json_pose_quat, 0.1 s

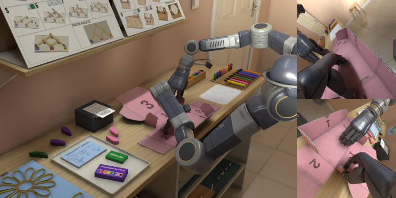R 597 -107 56, 17 -23 -96, -8 97 -24, 23, tips 18 44 123, 22 57 121, 4 106 125, -13 107 121, -28 101 104. L 513 63 15, 12 -2 -99, 0 100 -2, 96, tips 15 8 122, 23 -101 125, 4 -106 126, -12 -106 122, -28 -104 102. Base. Camera -114 1087 727, 54 -72 -44, -80 -60 2
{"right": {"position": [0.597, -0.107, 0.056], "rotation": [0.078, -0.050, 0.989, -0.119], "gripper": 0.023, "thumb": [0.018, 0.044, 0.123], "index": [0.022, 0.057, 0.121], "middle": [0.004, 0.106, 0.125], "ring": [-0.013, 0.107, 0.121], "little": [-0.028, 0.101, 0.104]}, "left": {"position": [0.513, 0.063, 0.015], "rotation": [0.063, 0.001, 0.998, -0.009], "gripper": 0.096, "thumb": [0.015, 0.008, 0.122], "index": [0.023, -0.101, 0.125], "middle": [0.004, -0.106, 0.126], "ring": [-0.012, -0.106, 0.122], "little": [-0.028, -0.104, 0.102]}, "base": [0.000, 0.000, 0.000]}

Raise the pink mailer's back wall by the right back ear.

{"right": {"position": [0.579, -0.106, 0.060], "rotation": [0.092, -0.054, 0.986, -0.130], "gripper": 0.008, "thumb": [0.020, 0.060, 0.116], "index": [0.020, 0.042, 0.114], "middle": [0.004, 0.107, 0.125], "little": [-0.028, 0.104, 0.102]}, "left": {"position": [0.512, 0.065, -0.003], "rotation": [0.053, 0.007, 0.998, 0.024], "gripper": 0.082, "index": [0.025, -0.091, 0.127], "middle": [0.002, -0.108, 0.127], "ring": [-0.012, -0.107, 0.122]}}
